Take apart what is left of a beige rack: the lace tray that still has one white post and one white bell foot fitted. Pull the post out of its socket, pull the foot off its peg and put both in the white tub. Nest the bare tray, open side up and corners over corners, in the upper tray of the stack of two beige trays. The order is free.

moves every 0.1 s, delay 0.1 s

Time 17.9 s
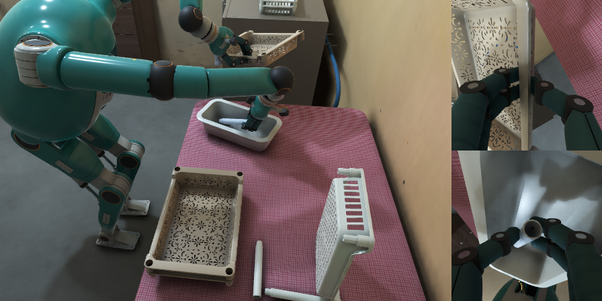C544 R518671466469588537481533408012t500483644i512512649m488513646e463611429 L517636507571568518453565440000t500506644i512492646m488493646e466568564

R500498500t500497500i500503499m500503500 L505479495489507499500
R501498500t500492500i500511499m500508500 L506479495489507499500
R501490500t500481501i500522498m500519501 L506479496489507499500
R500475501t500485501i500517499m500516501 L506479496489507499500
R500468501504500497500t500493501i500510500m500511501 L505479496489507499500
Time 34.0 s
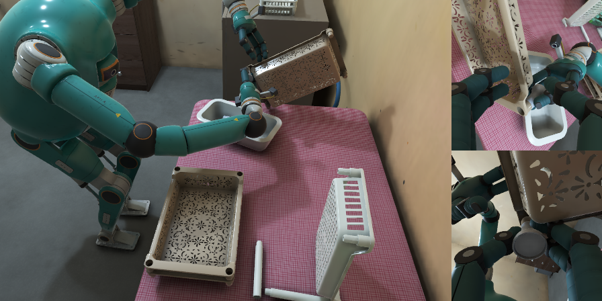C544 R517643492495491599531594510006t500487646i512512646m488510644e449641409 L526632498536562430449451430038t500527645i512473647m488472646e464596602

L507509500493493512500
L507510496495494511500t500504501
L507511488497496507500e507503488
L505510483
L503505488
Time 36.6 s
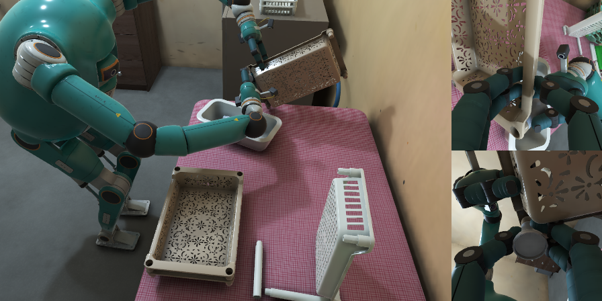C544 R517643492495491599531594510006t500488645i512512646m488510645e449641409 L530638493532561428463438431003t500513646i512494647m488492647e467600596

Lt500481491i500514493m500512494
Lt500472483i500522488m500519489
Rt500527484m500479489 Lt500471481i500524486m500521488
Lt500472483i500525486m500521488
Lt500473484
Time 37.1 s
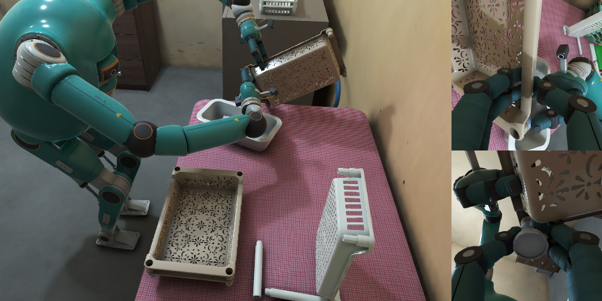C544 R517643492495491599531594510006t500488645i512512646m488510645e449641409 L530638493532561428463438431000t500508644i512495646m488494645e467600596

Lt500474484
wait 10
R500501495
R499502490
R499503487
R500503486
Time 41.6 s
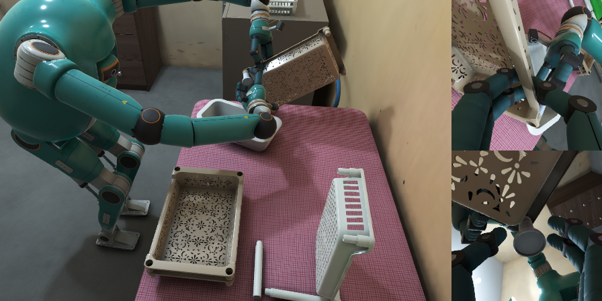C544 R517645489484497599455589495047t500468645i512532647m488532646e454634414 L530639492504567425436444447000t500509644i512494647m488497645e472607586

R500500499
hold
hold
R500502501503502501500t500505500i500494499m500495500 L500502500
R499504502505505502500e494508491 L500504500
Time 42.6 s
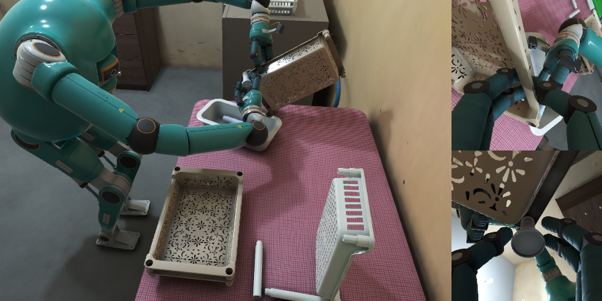C544 R516647489493488599451587507030t500476645i512524646m488524646e450639410 L530641492504567426436444447000t500509644i512494647m488497645e472608586

Rt500505500m500496500
Rt500505500i500496500m500496500
Rt500505500i500496500m500496500
Rt500505500i500496500m500496500
Rt500505500i500496500m500496500
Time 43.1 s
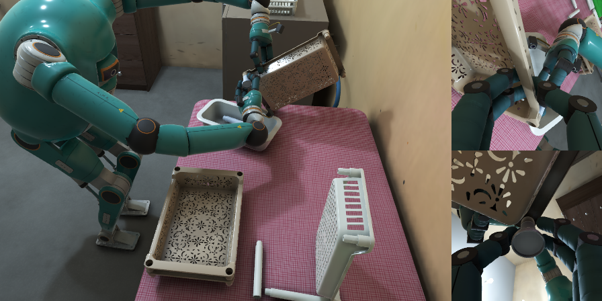C544 R516647489493488599451587507017t500484646i512518646m488519646e450639410 L530641492504567426436444447000t500509644i512494647m488497645e472608586

Rt500505500i500496500m500496500
Rt500499500i500496500m500496500
Ri500496500m500496500
Ri500495500m500496500
Ri500495500m500496500
Ri500501500m500495500
Rt500507497i500496498m500496498 Lt500480489i500521488m500514492
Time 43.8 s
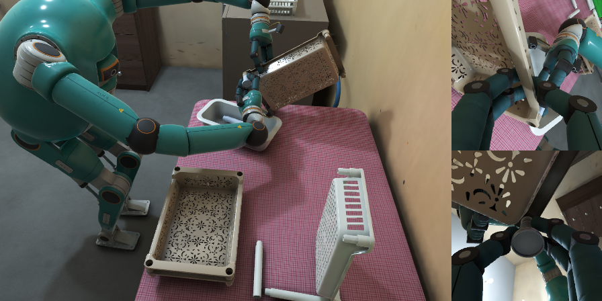C544 R516648489493488599451587507012t500483646i512513647m488512647e450639410 L530641492504567426436444447000t500509644i512494647m488497645e472608586

Rt500517492i500488494m500490495 Lt500493497i500508497m500505498
Rt500519491i500486494m500488494 L500499501500500500500t500501500i500499500m500499500
Rt500520491i500485494m500486494 L500499501500499501500t500502500i500498500m500498500
Rt500520490i500484493m500485493 L500499502t500503500i500497500m500497500
Lt500503499i500497499m500496499
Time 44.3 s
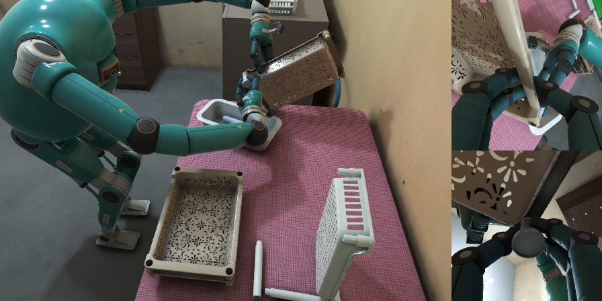C544 R516647489493488599451587507007t500486644i512511646m488511646e450639410 L530641492504567426437444446002t500512645i512491648m488494646e472608586

L500499501499500501500t500513500i500485499m500485500
Rt500521490i500483493m500484493 L500499501t500525500i500479499m500477501
Rt500524488i500481491m500481491 L500499501500500501500t500524501i500479500m500477502
Rt500526486i500478490m500479490 Lt500512501i500486500
Rt500527485i500477488m500477488 L500499502500499502500t500502500
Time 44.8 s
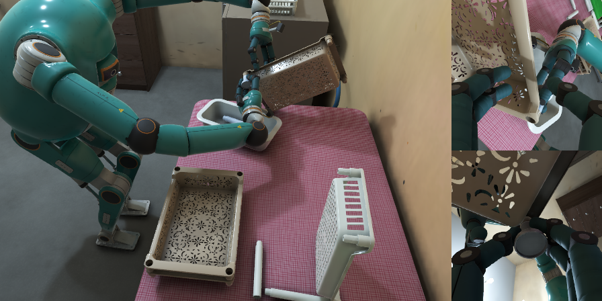C544 R516647489493488599451587507006t500487644i512511646m488511646e450639410 L530640493503566425438442446050t500536645i512469647m488469647e472608586

L499495508499497506500t500498500
L499491514497495510500
L497491517497493514500
L494493516497493517500
L490497512496493517500m500499500
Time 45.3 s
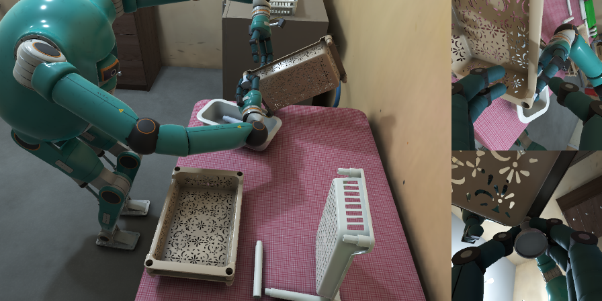C544 R516647489493488599450587507006t500487644i512511646m488511646e450639410 L528636500497563422457429444050t500534645i512467647m488468647e470607590

L487501510496492517500e494501515
L485503508496492517500
L485504508496493517500
L487504507497493517500
L489503505497493517500
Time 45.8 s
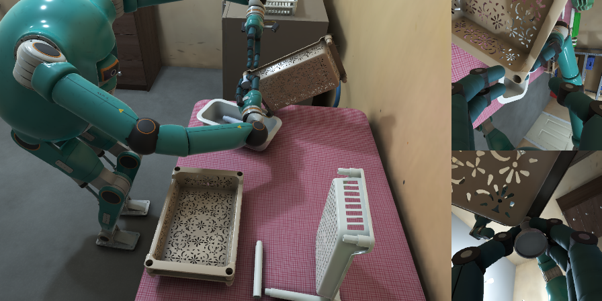C544 R516647489493488599450587507006t500487644i512511646m488511646e450639410 L519638504490554417494416446050t500534645i512467647m488467647e467609598

L492503504496493517500
L496503502496492517500
L498503501496492517500
L499503501496493517500
L499503501496493517500
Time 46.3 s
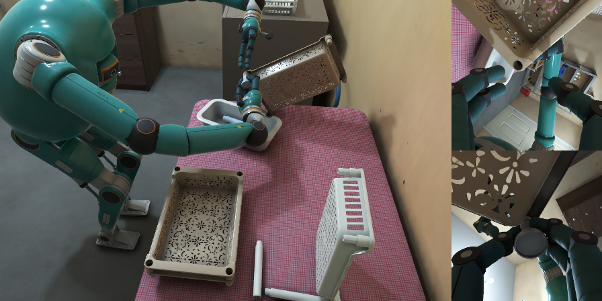C544 R516647489493488599450587507006t500487644i512511646m488511646e450639410 L517639505486543411529416455050t500534645i512467647m488467647e465613601

L499502500497492517500
L499503501497492517500
L499503501496493517500
L498503501496493517500
L498503501497492517500e496502506
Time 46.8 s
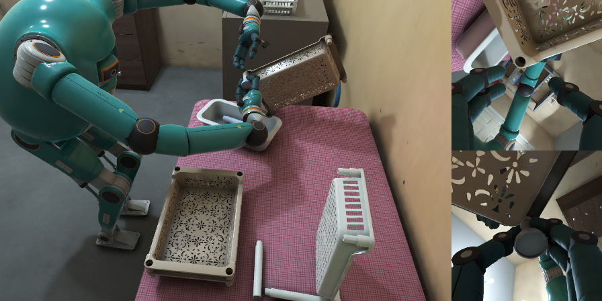C544 R516647489493488599450587507006t500487644i512511646m488511646e450639410 L517640506487533406561428467050t500534645i512467647m488467647e464616603

L499503501497492517500
Rt500526486 L499503501496492517500
L498504501496492517500
L498502501496493516500
L499503500496493516500
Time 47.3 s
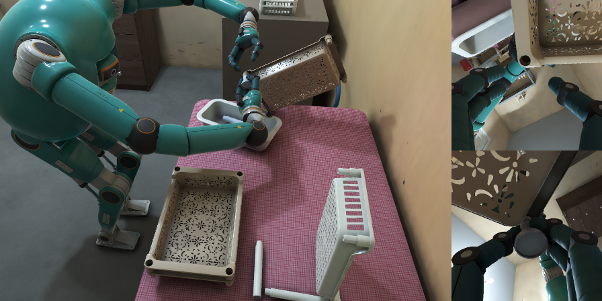C544 R516647489493488599450587507006t500487644i512511646m488511646e450639410 L516641506492523403583447481050t500534645i512467647m488467647e461618607

L499503500497492517500
L498503501497492517500
L498502501496493517500
L498503501496493517500
L498502500496492517500
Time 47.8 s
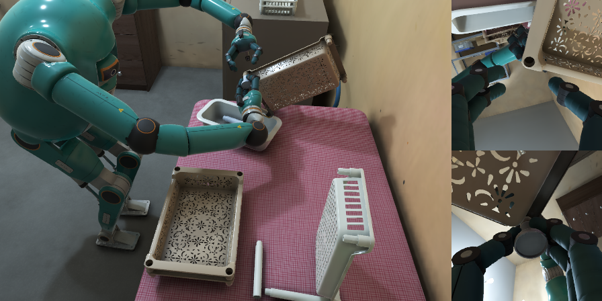C544 R516647489493488599450587507006t500487644i512511646m488511646e450639410 L515643506501514401598479498050t500534645i512467647m488467647e458621610

L498503500496492517500
L499502501497493515500e496498506
L499502501498496509500
hold
L500500500500500501500
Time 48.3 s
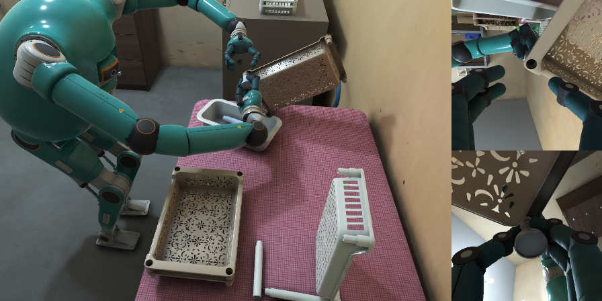C544 R516647489493488599450587507006t500487644i512511646m488511646e450639410 L515644506507511401600497507050t500534645i512467647m488467647e456621613

hold
hold
L507506496503502501500t500496500i500505500m500505500
Rt500525486m500476487 L512511491505504503500t500495500
L509509487504504503500
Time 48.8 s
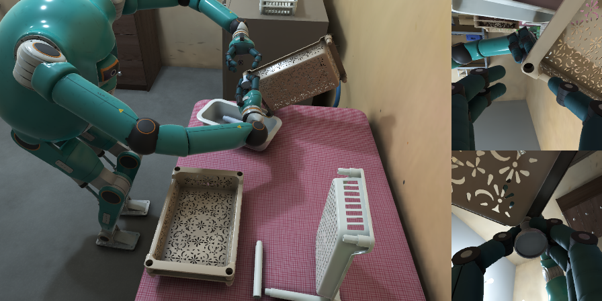C544 R516647489493488599451587507006t500487644i512511646m488511646e450639410 L517646505504515401600500504045t500532645i512470647m488470647e459620609

L504506486502502501500t500493499i500506499m500506499
L501504485501501500500t500499500i500501500m500501500
L501503486
L500501491
Lm500499500
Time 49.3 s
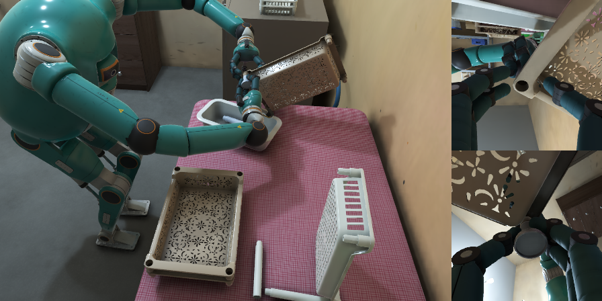C544 R517647489493488599450587507006t500487644i512511646m488511646e450639410 L518648498501517401600501502039t500529645i512473647m488473647e463621604

hold
hold
Lt500496500i500505500m500505500
Lt500495500
Li500505500m500505500
Lt500495500i500505500m500505500
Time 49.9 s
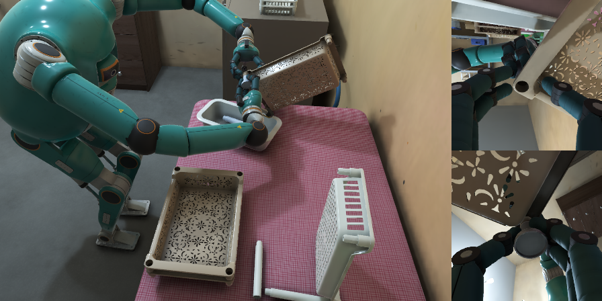C544 R516647489493488599450587507006t500487644i512511646m488511646e450639410 L518648498502517401600501502030t500525645i512477647m488477647e463621604

Lt500495500i500505500m500505500
Li500505500m500505500
Lt500495500i500505500m500505500
Lt500495500i500505500m500501500
Lt500501500i500506500m500500499
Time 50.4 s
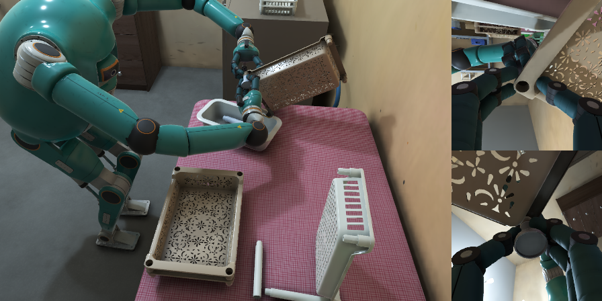C544 R517647489493488599450587507006t500487644i512511646m488511646e450639410 L518648498502517401600501502021t500520646i512483647m488481647e463621604

Rt500525487i500476487 Lt500499499i500501499m500503499
Lt500488495i500509496m500512496
Lt500476490i500516493m500520493
Lt500477490i500516493
L500501500i500516493
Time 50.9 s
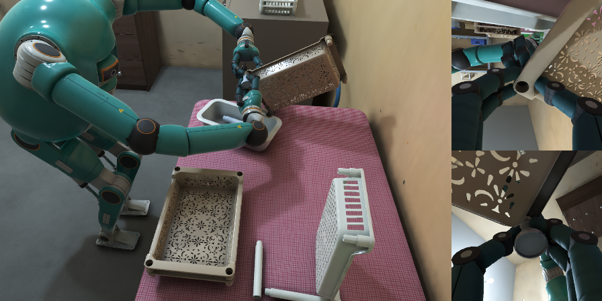C544 R516647489493488599450587507006t500487644i512511646m488511646e450639410 L518648497502516401600501502016t500517645i512486646m488483646e463621604

L500501500t500477489i500518492m500520492
Lt500474487i500520491m500522491
Lt500472485i500522489m500524489
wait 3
R500500494
R500501490
R501501486
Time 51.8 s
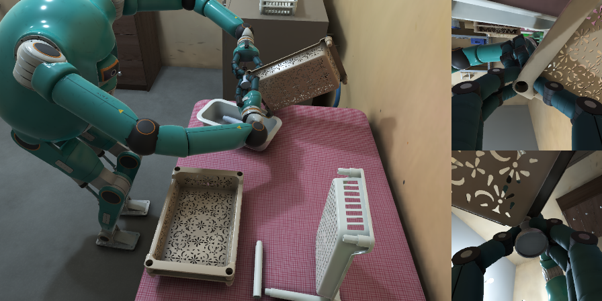C544 R516648488493488599450587507006t500487644i512511646m488511646e450639409 L518648497502516401600501502015t500516644i512486646m488483646e463622603

R501501484
R501501483
R500501486t500522489i500478489m500478488
R500502489t500517493i500482492m500483491 Li500519491
R500502489t500516493i500483492
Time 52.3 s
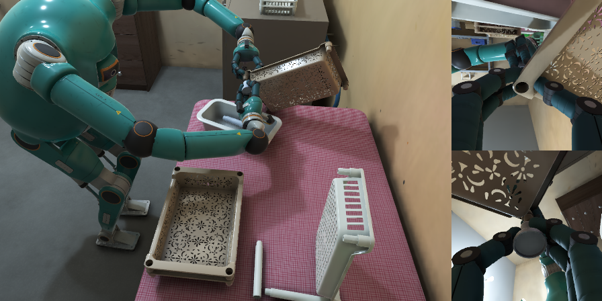C544 R516649480493488599451587507007t500486645i512510646m488510645e449639407 L518648497501516401600501502014t500516644i512488645m488483646e463621604

R500501489t500517492m500484492
R500501490
R500501494
hold
hold
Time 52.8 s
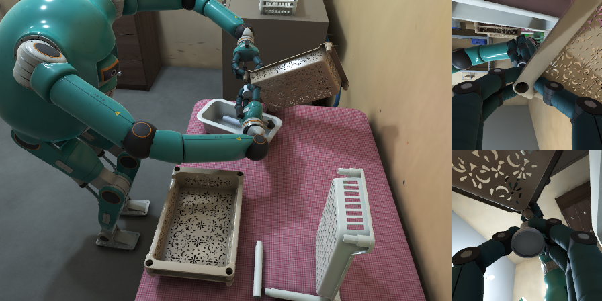C544 R516649477493488599451587507007t500486645i512510646m488510645e449639406 L518648497501516401600501502014t500516644i512488645m488483646e463621604

hold
R498500497494497496500
R495500495489494491500
R494499495488492490500
R493501495487492490500
R494500494487492490500
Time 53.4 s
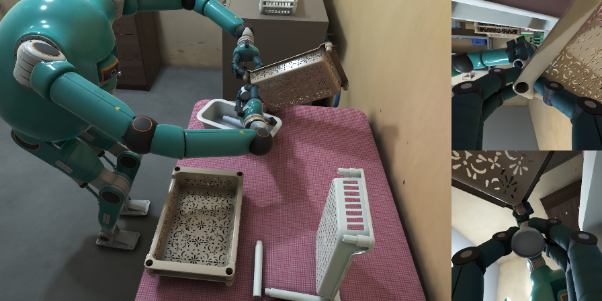C544 R514649475483504599462592490007t500486645i512510646m488510645e451632406 L518648497501516401600501502014t500516644i512488645m488483646e463621603

R494500494487492490500
R494500496487492490500
R493500496487492490500
R494500496488492490500
R495501497488492490500
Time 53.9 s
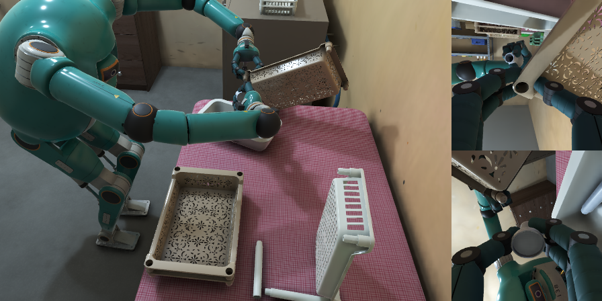C544 R510650471472534590486591462007t500486645i512510646m488510645e453623405 L518648497501516401600501502014t500516644i512488645m488483646e463621604

R495501498487492490500
R495501499487492490500
R495502500488493490500e502481498
R495503500487493490500
R495503500487492490500
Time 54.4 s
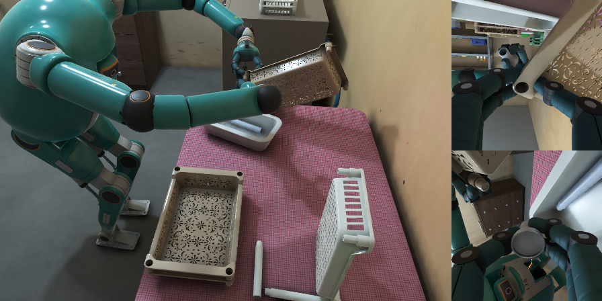C544 R507652470469559574510580441007t500486645i512510646m488510645e454613404 L518648497501516401600501502014t500516644i512488645m488483646e463621603

R496503502488492490500
R496503503488492490500
R496504502487492490500t500519491m500485493
R497504503487493490500
R497505504487493490500
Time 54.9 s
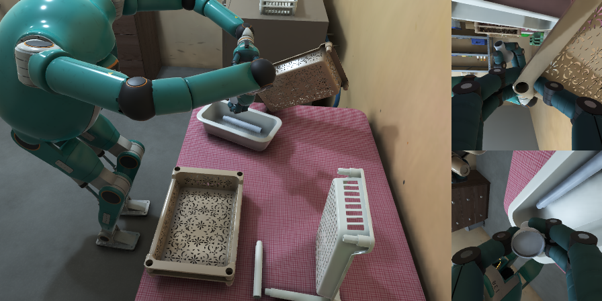C544 R505655471473580553534560427007t500486645i512510646m488510645e454606405 L518648497501516401600501502014t500516644i512488645m488483646e463621603

R497505504488492490500
R496505504488492490500
R496505504487493490500
R496504503488493490500
R498503502493495494500
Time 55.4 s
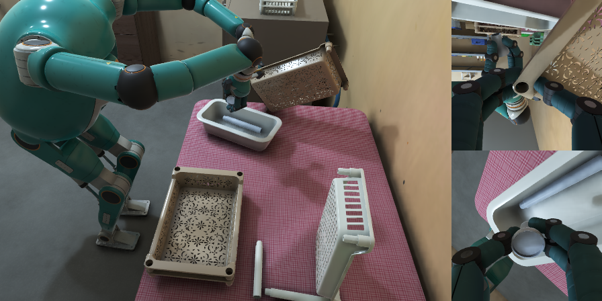C544 R502658472484594530554534423007t500486645i512510646m488510645e454600406 L518648497501516401600501502014t500516644i512488645m488483646e463621603

hold
hold
hold
R500513501 Lt500472485i500518492
R500526501
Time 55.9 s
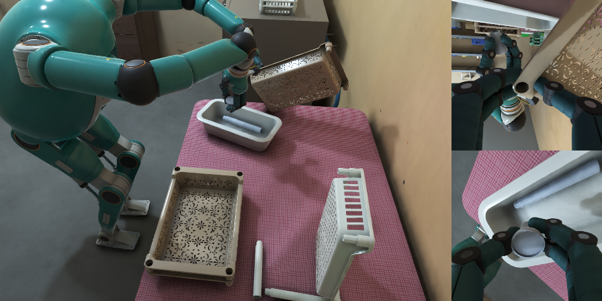C544 R503660473485595528556531423007t500486645i512510646m488510645e455600407 L518648497501516401600501502014t500516644i512488645m488483646e463621603

R500532500
R500531500
R500531500
R500529500
R500517500
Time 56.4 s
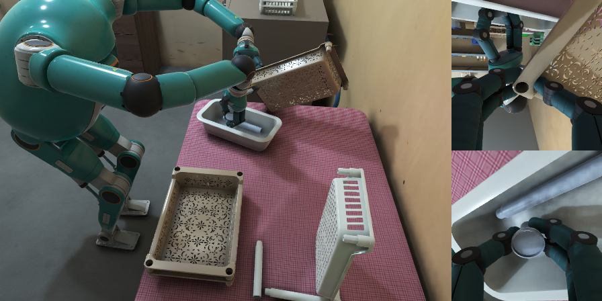C544 R502678473485595528556532423007t500486645i512510646m488510645e455609407 L518648497501516401600501502014t500516644i512488645m488483646e463621603

R500506500
hold
hold
R500499500t500515494i500488495m500489496 L500500500
Rt500505498i500496498m500496498 L500499500
R500498500t500499500i500501500m500501500e500495500
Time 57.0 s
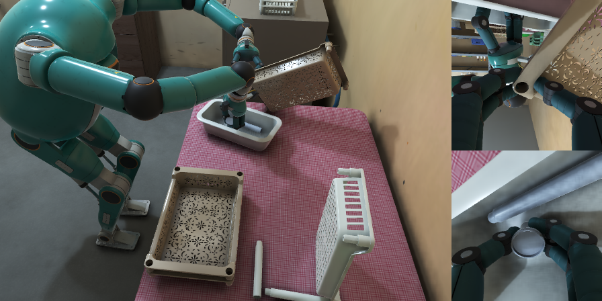C544 R502679473485595528556531423007t500486645i512510646m488510645e455610407 L518648497501516401600501502014t500516644i512488645m488483646e463621604

Rt500498500i500502500m500502500 L500498500
R501498500t500497500i500503500m500503500
Rt500496500i500504500m500503500 L500498500
R500499500t500487499i500515500m500514500
R499496500t500481500i500522501m500522501 L500498500
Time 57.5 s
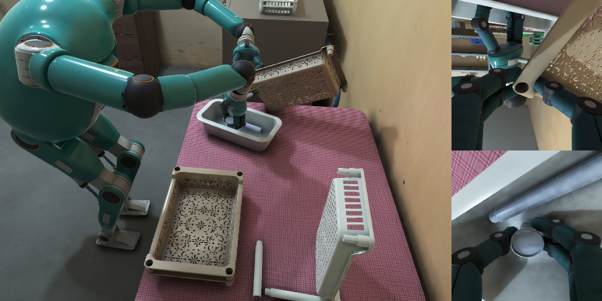C544 R502678473485595528556531423016t500481646i512514646m488514646e456608407 L518647497502517401600501502013t500516644i512488645m488484646e463621604

R500482500 L500498500
R500468500i500512500 L500498500
R499460498499500499500 L500498500
R497458495498498498500 L500496500
R493461486496494495500 L500489500
